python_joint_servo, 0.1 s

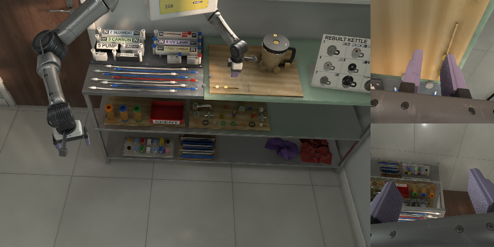R joints 33 62 -36 82 67 -87 8, 491 -539 365, 0 0 -100, 0 -100 0, 94. L joints -46 -10 23 112 10 -66 46, 41 318 101, 0 0 -100, 95 -30 0, 28. Torso joints 694. Base. Camera 1278 -337 1456, -57 17 -80, 26 97 2
right.servo_j([0.577, 1.087, -0.628, 1.427, 1.172, -1.520, 0.144])
right.gripper.move(0.094)
left.servo_j([-0.811, -0.170, 0.393, 1.951, 0.182, -1.149, 0.798])
left.gripper.move(0.028)
torso.move(0.694)
base.move(0.000, 0.000, 0.000)

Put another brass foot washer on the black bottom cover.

left.servo_j([-0.762, -0.166, 0.289, 1.854, 0.088, -1.086, 0.912])
